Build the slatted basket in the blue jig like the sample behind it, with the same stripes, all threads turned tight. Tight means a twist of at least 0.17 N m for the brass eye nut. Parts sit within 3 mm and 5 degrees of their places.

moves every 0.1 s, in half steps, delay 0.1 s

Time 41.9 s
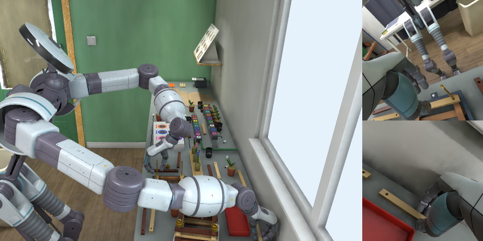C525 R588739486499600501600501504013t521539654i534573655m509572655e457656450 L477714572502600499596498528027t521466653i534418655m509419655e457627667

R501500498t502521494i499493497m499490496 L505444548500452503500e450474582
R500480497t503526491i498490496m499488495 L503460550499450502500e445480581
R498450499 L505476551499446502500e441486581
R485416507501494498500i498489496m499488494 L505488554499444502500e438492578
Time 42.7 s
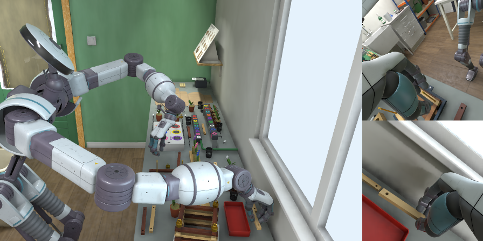C525 R581716491501600500599499516010t521542653i533573654m509571654e452647440 L478702594501600499547500588027t521466653i534418655m509419655e433620700

R414472571500454503500e469492458 L503502554500444500500e426496557
R407484573500452503500e468502462 L504498552500446500500e427494556
R406484575500450503500e472502470 L504496552500446500500e426492550
R405486576502448504500e478500476 L503496554500444500500e427490546
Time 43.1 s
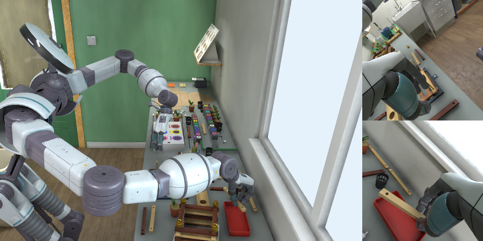C525 R563709505501600500588500548010t521542653i533573654m509571654e445643431 L478701605501600500508500600027t521466653i534418655m509419655e417618712

R405490576502448504500e483500480 L503498554500444500500e429492542
R405490576502450501500 L504496555500444500500e427494538
R406488575500450503500 L504496555500444500500e430506535
R405486576502450504500 L504496552500444500500e430518535
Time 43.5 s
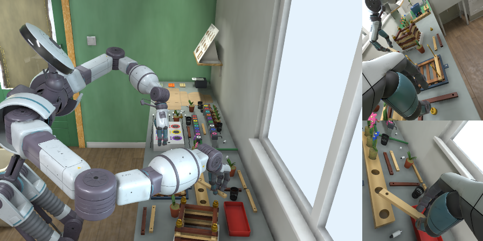C525 R542706521501600500564500577010t521542653i533573654m509571654e441643426 L479700617500600499466501594027t521466653i534418655m509419655e402616721

R405488576502450504500 L503498554500446500500
R405492576500450503500 L503498554500444500500
R406488578500448503500 L505496554503444500500
R406488578500448503500 L504498552503444500500
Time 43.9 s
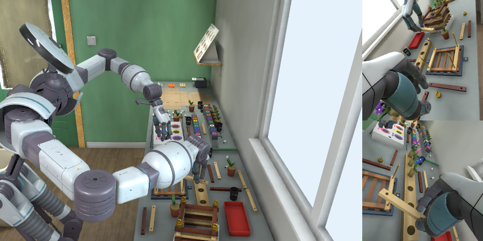C525 R522703536501600500532500595010t521542653i533573654m509571654e441644426 L479700628500600499431501572027t521466653i534418655m509419655e387620727

R408490574500452503500e521506523 L504498552502446501500
R424492561500460503500e519502521 L503500544500456500500
R445494544500470503500e516502519 L502500531501468498500
R472496524500484503500 L501500516503482500500
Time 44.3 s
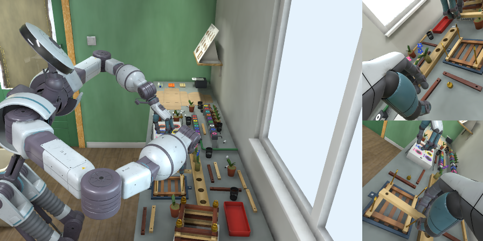C525 R504701550501600500501500600010t521542653i533573654m509571654e444645430 L480699638500600499410501544027t521466653i534418655m509419655e378623730

R491500509 L500500503
hold
hold
hold
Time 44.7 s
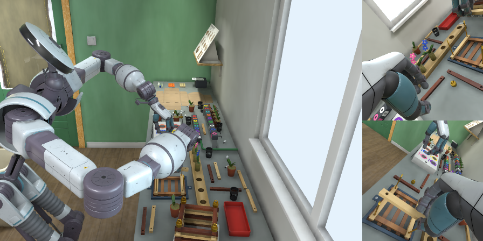C525 R502701552500600500496500600010t521542653i533573654m509571654e446645432 L480699639500600500408500539027t521466653i534418655m509419655e377624731

R499500502
R499500502
R499500502
hold
hold
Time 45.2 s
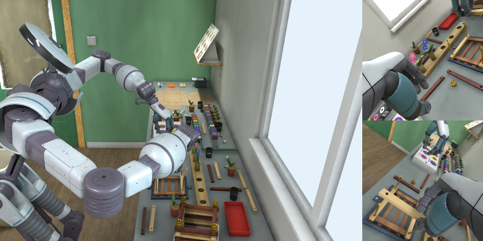C525 R501701552500600500496500600010t521542653i533573654m509571654e446645432 L480699639500600500408500539027t521466653i534418655m509419655e377623731

R496510499502492501500
R491520499504486501500
R494528498503490500500
R497528498500496500500
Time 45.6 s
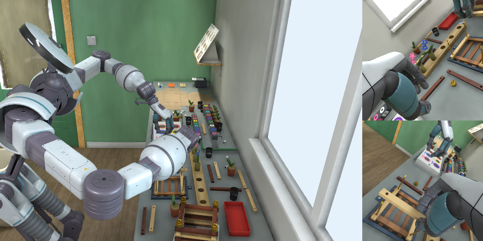C525 R500703552499600502490498600010t521542653i533573654m509571654e446647432 L480699639500600500408500539027t521466653i534418655m509419655e377623731

R498526499
R500522500t502523492
R500514500
hold
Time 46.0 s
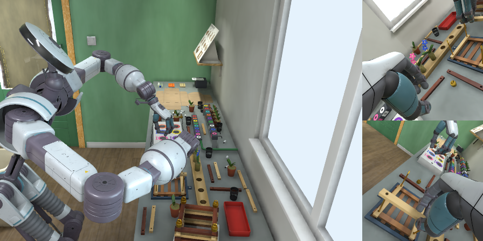C525 R500708552499600501489498599010t521542653i533573654m509571654e445650432 L480699639500600500408500539027t521466653i534418655m509419655e377623731

R500500500
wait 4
R501500498
hold
hold
hold
R500538500e500512503
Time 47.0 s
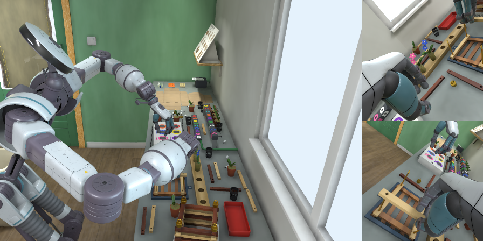C525 R500709552499600501490498599010t521542653i533573654m509571654e445651432 L480699639500600500408500539027t521466653i534418655m509419655e377623731

R500578500e500530507
R500600500e499542509
R503592500e497540508
R500564500e498528506
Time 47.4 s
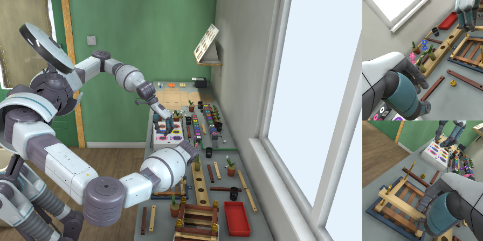C525 R500722552499600501489499599010t521542653i533573654m509571654e445656433 L480699639500600500408500539027t521466653i534418655m509419655e377624731

R500530500500500500500
R500508500
hold
hold
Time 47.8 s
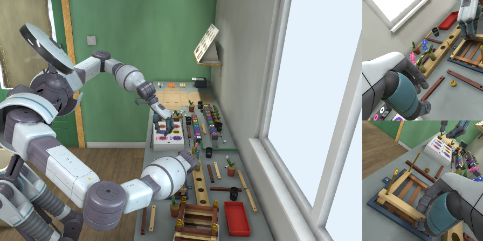C525 R500731552499600502490498599010t521542653i533573654m509571654e445660434 L480699639500600500408500539027t521466653i534418655m509419655e377624731

Rt501517495i499491497m499491496
Rt500506499i500497499m500497499
R500498500t500499500i500501500m500501500
hold
Ri500501500m500501500
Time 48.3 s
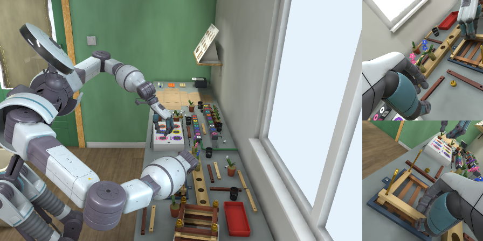C525 R500731552499600501490498599012t521540654i534574654m510572655e445660434 L480699639500600500408500539027t521466653i534418655m509419655e377624731

R500496500t500500499i500501500m500501500
R500474500t500498500i500503500m500503500
R500446500t500494500i500507500m500509500
R504412501500504500500t500491500i500510500m500511500e503458492
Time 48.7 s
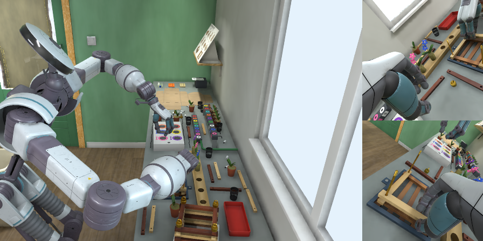C525 R500728552499600501490498599016t521539653i534576655m509574655e445659434 L480699639500600500408500539027t521466653i534418655m509419655e377624731

R516390502500510500500t500490500i500511500m500512500e506446492
R538396503500524500500t500490500i500511500m500511500e508446496
R559424504499538502500t500489500i500511500m500510500
R581460505499550502500t500489500i500511500m500510500
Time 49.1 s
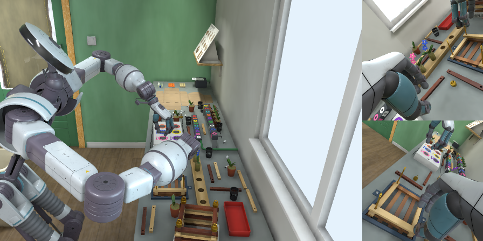C525 R504708552499600501498499600040t521528653i534589655m510588655e446649433 L480699639500600500408500539027t521466653i534418655m509419655e377624731

R591492505500556500500t500489500i500511500m500511500
R592510506500558500500t500489500i500511500m499511500e519486521
R592512506501560498500t500489500i500511500m499511500e523482527
R594514507500560497500t500488500i500511500m500511500e525486533
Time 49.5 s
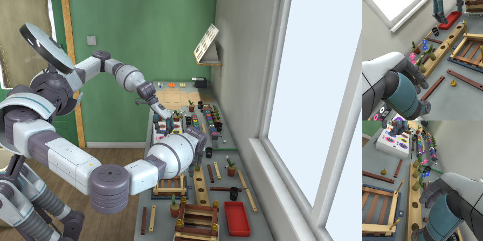C525 R522704553498600501537500593068t521514653i534603655m509602655e450645437 L480699639500600500408500539027t521466653i534418655m509419655e377624731

R594514507500558497500i500507500e527490537
R592514506500558497500
R594516504497560498500
R595512505497560498500
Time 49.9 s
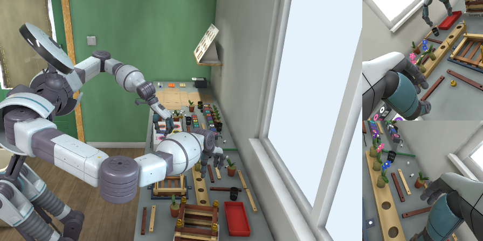C525 R542706555498600502573501568089t521503653i534613655m509613655e456642445 L480699639500600500408500539027t521466653i534418655m509419655e377624731

R594514507498560496500e538500570
R593514508498560496500e538500577
R591514507498556496500e537502584
R574514504497546498500
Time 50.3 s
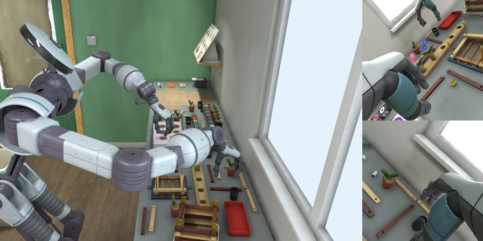C525 R563709556498600501595501530090t521502653i534613655m509613655e464642460 L480699639500600500408500539027t521466653i534418655m509419655e377624731

R552510503497534498500
R526506502498520496500
hold
hold
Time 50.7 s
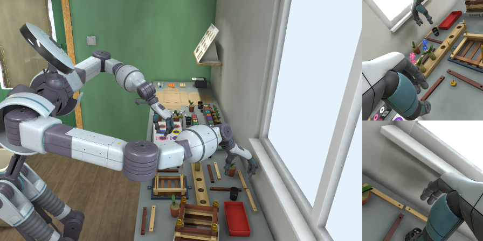C525 R575710558499600501600501504090t521502653i534613655m509613655e468643473 L480699640500600500408500539027t521466653i534418655m509419655e377624731

R500502500
R503510500
R512548501
R519590501499500502500e503542530
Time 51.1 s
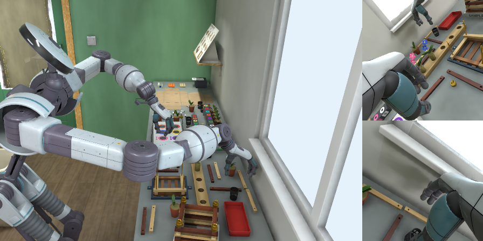C525 R575711557500600500600500504090t521502653i534613655m509613655e468643473 L480699639500600500408500539027t521466653i534418655m509419655e377624731

R516614502e502552531
R507606500e498550523
R500576500e496538512
R500536500e499518509
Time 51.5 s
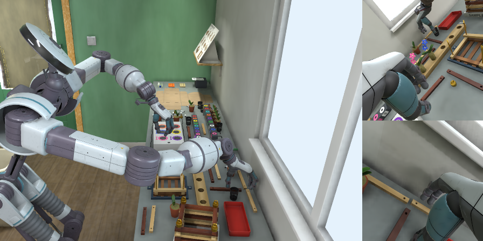C525 R578732557498600500600502504090t521502653i534613655m509613655e469654479 L480700640500600500408500539027t521466653i534418655m509419655e377624731

R498516499
hold
hold
hold
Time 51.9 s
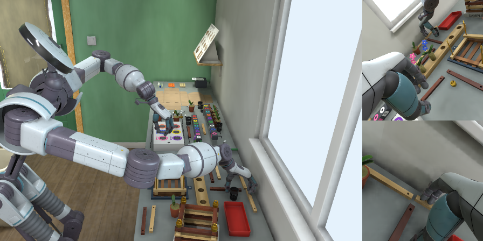C525 R578736557500600500600500504091t521502653i534613655m509613654e468656480 L480699639500600500408500539027t521466653i534418655m509419655e377624731

R498504499
R494504495
R486504492
R478504486m499500500
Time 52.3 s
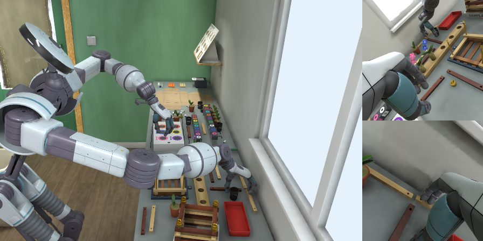C525 R577737557500600500600500504091t521502653i534613655m510614654e468656479 L480699639500600500408500539027t521466653i534418655m509419655e377624731

R473504486m499499500
R475504487
R481504489
R489504495m500498500
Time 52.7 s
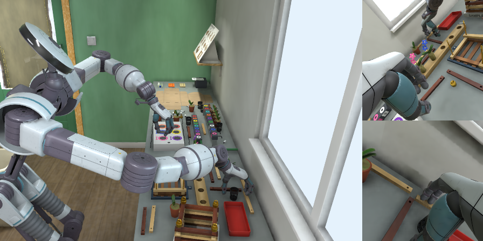C525 R573737554500600500600500504091t521502653i534613655m509614654e466656473 L480699639500600500408500539027t521466653i534418655m509419655e377624731

hold
hold
R500498500500500500500t500499500
R500484500500500503500t500503500i500496500m500496501
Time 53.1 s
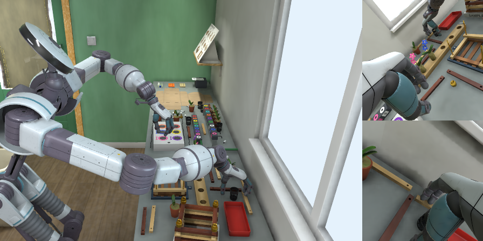C525 R571737554500600500600500504091t521502653i534613655m509614654e466656471 L480699639500600500408500539027t521466653i534418655m509419655e377624731

R498466499t501507500i500493500m500493500
R498440499t501510500i500490500m500491500
R498424499t500511500i500490500m500490500e502460487
R505418489t500511500i500489500m500489500e500454483
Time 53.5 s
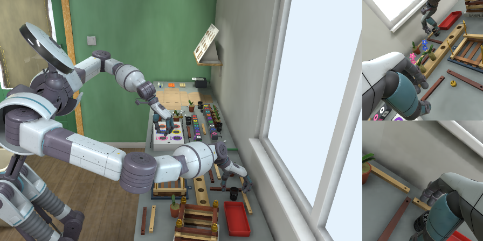C525 R571730554499600500600501504078t522508653i534606655m509607654e466653470 L480699639500600500408500539027t521466653i534418655m509419655e377624731

R512428477t500510500i500489500m500489500e497462480
R524448453t500509500i500489500m500489500e495474479
R532464439t500509500i500489500m500489500e492482477
R529480444t500509500i500489500m500489500e493490482
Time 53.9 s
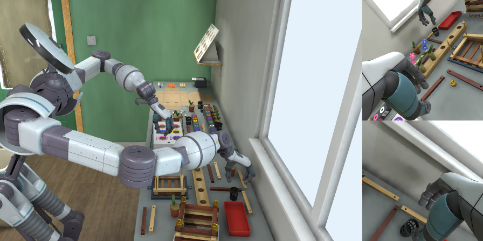C525 R574715549499600500600501504051t522521653i534592655m509593655e466645466 L480699640500600500408500539027t521466653i534418655m509419655e377624731

R521486458t500510500i500495500m500495500
R510492480t500505500i500499500
R504498495t500505499i500496499m500496499
Rt500501500i500498500m500498500
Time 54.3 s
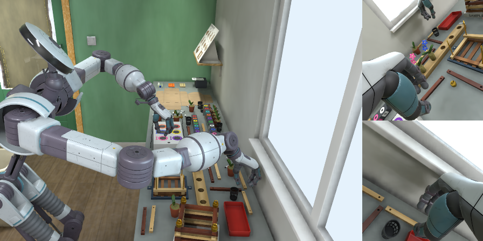C525 R578711539499600500600501504032t522531654i534584655m509584655e465643463 L480699639500600500408500539027t521466653i534418655m509419655e377624731

Rt500503500m500498500
R503508500t500508498i499497499m500497499
R520550500501502498500t499502500i500499500m501500500 L500500500
R539596501m500501500e511548545
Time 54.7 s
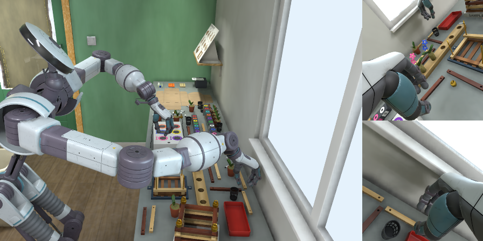C525 R579712540499600500600501504025t522535653i533581654m509581654e465644464 L480699639500600500408500539027t521466653i534418655m509419655e377624731

R533626502i500502501e511558550
R522618501t500499500i500501500e503556540
R506584499
R501540498
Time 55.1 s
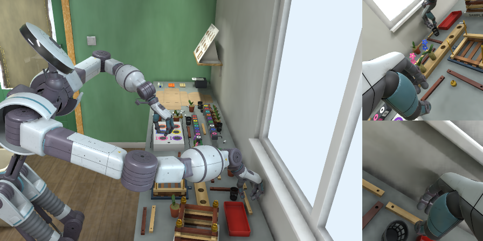C525 R585734540499600500600501503026t521535653i533581655m509582654e467655473 L480700640500600500408500539027t521466653i534418655m509419655e377624731

R498514499
hold
hold
hold
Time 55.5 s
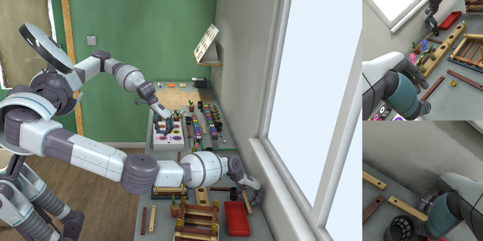C525 R585739540500600501600500503026t521535653i534581654m509582654e466658474 L480699639500600500408500539027t521466653i534418655m509419655e377624731

R500502503t500501500i500499500m500499500
Rt500504500i500496500m500496500
hold
Rt501504500i500495500m500496500
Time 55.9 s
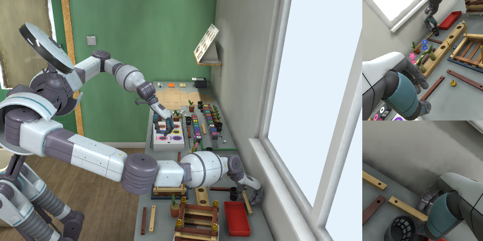C525 R585739540499600501600501503024t521536653i534580655m509580654e467658475 L480699639500600500408500539027t521466653i534418655m509419655e377624731

Rt501504500i500495500m500496500
Ri500495500m500496500
Rt500504500i500495500m500496500
Rt500499500i500499500m500496500
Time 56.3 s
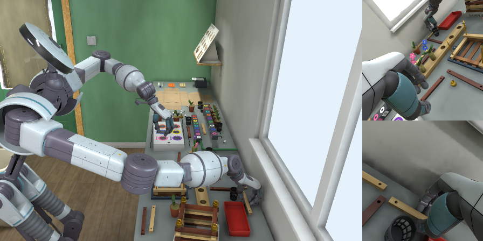C525 R585739540499600501600501503015t521539653i534574655m509575654e467658475 L480699640500600500408500539027t521466653i534418655m509419655e377624731

Rt500501500i500499500m501500500
Rt501509497i499495498m500497498
Rt502518495i498491497m500494497
R500498500t503524492i498488496m499490496
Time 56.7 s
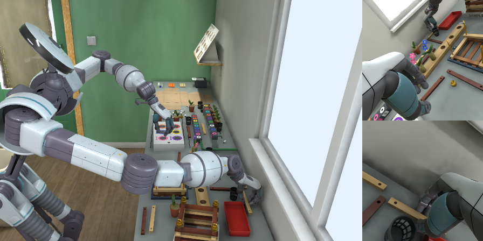C525 R585739540499600501600500503013t521539653i534572655m509573654e467658475 L480699640500600500408500539027t521466653i534418655m509419655e377624731

R501476498m499490496
R498446499500498500500
R486412505500492500500e498454469
R469396515500486500500e495444456
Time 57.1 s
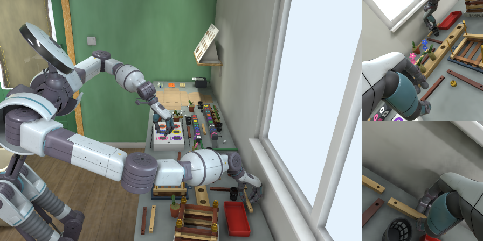C525 R585734540500600500600500504010t521541653i534572655m509573654e466655473 L480699640500600500408500539027t521466653i534418655m509419655e377624731

R446398527500474500500e487448443
R419418540499460502500e479462437
R401444547500452503500e474474437
R392466553500446503500e474486444
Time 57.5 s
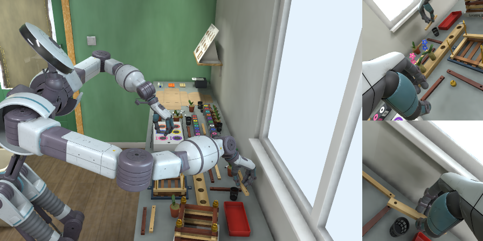C525 R574714545501600500597500522010t521542653i534572655m509573654e464645461 L480699640500600500408500539027t521466653i534418655m509419655e377624731

R387484556500444503500e475496452
R388482559502444504500e478494459
R386484558502444504500e484500471
R384484557500444503500e487502478
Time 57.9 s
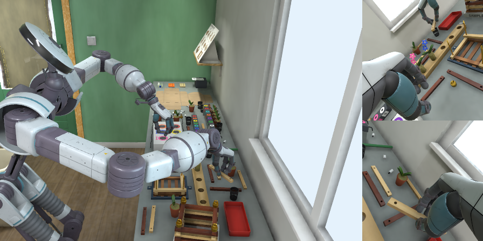C525 R551708556501600500581500558010t521542653i534572655m509573654e459643451 L480699639500600500408500539027t521466653i534418655m509419655e377624731

R386482558500442503500e491500486
R384486557500442503500e496502492
R386486558502444504500e500506500
R386486558501444506500e504508508
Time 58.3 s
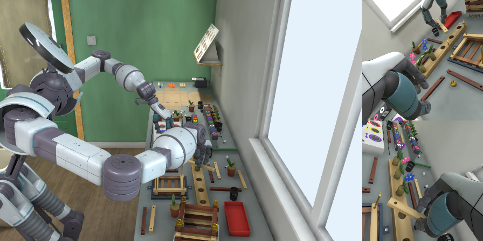C525 R526704568501600499550500586010t521542653i534572655m509573654e457643447 L480699639500600500408500539027t521466653i534418655m509419655e377624731

R385486559500442503500e508508516
R387492556500444503500e512510521
R409494547500454503500
R435496534499468504500
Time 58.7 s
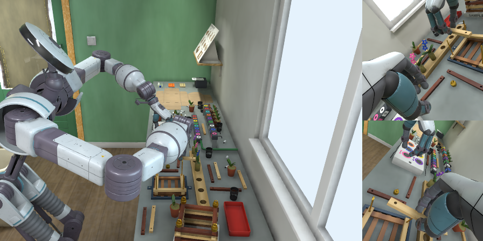C525 R502701579501600500512500599010t521542653i534572655m509573654e458644449 L480699639500600500408500539027t521466653i534418655m509419655e377624731

R464498518499482504500
R488500506
hold
R500500500502500501500
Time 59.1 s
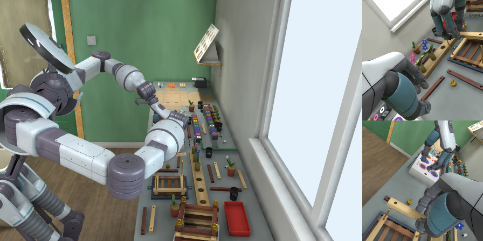C525 R493700584500600499496501600010t521542653i534572655m509573654e459645452 L480699640500600500408500539027t521466653i534418655m509419655e377624731

R500502500
R497512500502502501500
R496522502502506504500
R497528500
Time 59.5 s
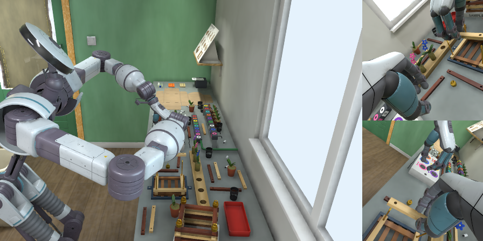C525 R492701584499600500497500600010t521542653i534572655m509573654e459646452 L480699640500600500408500539027t521466653i534418655m509419655e377624731

R500528500
R500526500e499506502
R500522500
R500512500
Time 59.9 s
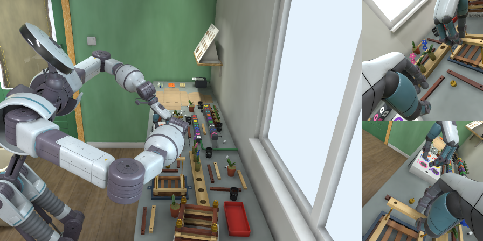C525 R492707584497600501499499600010t521542653i534572655m509573654e459649452 L480699639500600500408500539027t521466653i534418655m509419655e377624731

hold
R500500500
hold
R500506500
R500540500
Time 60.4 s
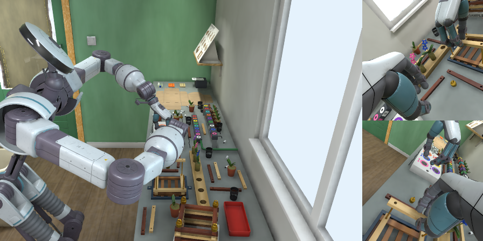C525 R492709584498600501499499600010t521542653i534572655m509573654e459650452 L480699639500600500408500539027t521466653i534418655m509419655e377623731

R500578500
R500596500501500498500e494544505
R500590500e494538505
R500562500
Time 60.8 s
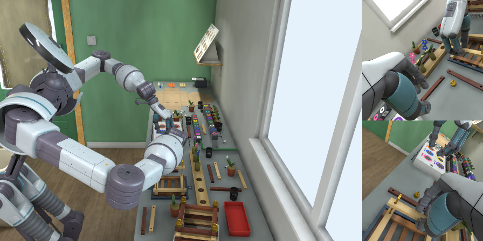C525 R492722584498600501499499600010t521542653i534572655m509573654e458656452 L480699640500600500408500539027t521466653i534418655m509419655e377623731

R497532500
R499508502
hold
R500502500
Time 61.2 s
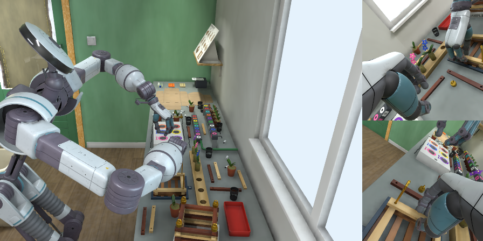C525 R492731584498600502499498600010t521542653i534572655m509573654e457661453 L480699639500600500408500539027t521466653i534418655m509419655e377623731

hold
Rt502519494i498490496m499491496
Rt501508498i499496499m500496499 L511498488500504500500
R501500498t500499500i500501500m500501500 L526498474500512500500
L546496457500520500500
